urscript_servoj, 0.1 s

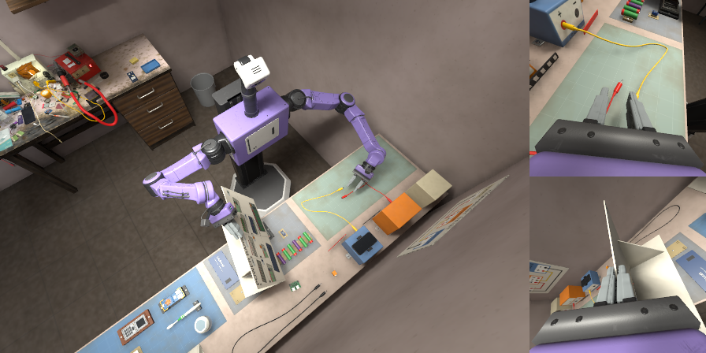R joints 99 95 116 127 62 83 43, 485 -369 390, 81 8 -58, -27 -82 -50, 7. L joints 54 64 116 82 105 75 -100, 555 271 59, 14 -76 -63, -98 -19 0, 34. Torso joints 715. Base. Camera 752 -381 1363, -37 22 -90, 59 80 -5
servoj([1.7323, 1.6664, 2.0251, 2.2095, 1.0843, 1.4424, 0.7436]) # right
rq_move(236) # right
servoj([0.9386, 1.1103, 2.0255, 1.4378, 1.8336, 1.3066, -1.7482]) # left
rq_move(163) # left
set_torso([0.715])
set_base([0.000, 0.000, 0.0000])

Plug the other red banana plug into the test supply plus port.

servoj([1.7326, 1.6693, 2.0244, 2.2117, 1.0874, 1.4375, 0.7471]) # right
rq_move(254) # right
servoj([0.9162, 1.0455, 2.0216, 1.4289, 1.8082, 1.2523, -1.7131]) # left
set_base([0.000, 0.000, -0.0001])
